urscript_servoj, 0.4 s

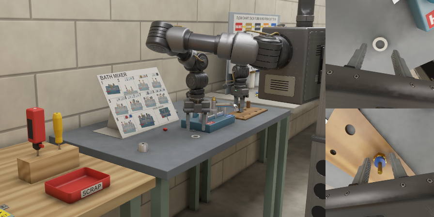R joints 100 36 -125 100 -60 3 -95, 519 -307 848, 0 -1 -100, 92 -40 0, 43. L joints 100 29 -121 127 -63 -8 -37, 404 209 866, 1 -1 -100, -66 -75 0, 56. Torso joints 727. Base. Camera -585 1430 1304, 68 -70 -22, -72 -70 1
servoj([1.7416, 0.6322, -2.1806, 1.7431, -1.0544, 0.0523, -1.6496]) # right
rq_move(156) # right
servoj([1.7514, 0.5011, -2.1129, 2.2237, -1.1051, -0.1459, -0.6459]) # left
rq_move(125) # left
set_torso([0.727])
set_base([0.000, 0.000, 0.0000])

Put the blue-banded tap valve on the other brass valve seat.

servoj([1.7323, 0.6306, -2.1818, 1.7351, -1.0474, 0.0468, -1.6544]) # right
set_base([0.000, 0.000, -0.0001])
